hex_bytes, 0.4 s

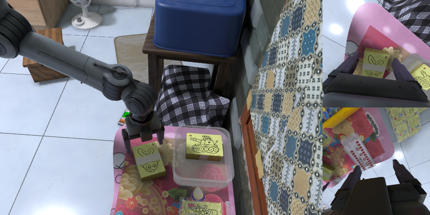R -102 607 81, 0 100 0, -41 0 -91, 94. L -44 722 469, 0 100 0, 95 0 31, 94. Camera 1038, 1 76 65, 100 -1 0

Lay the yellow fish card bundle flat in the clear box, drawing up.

8007FF8008008008000008387FD8DD800800800000
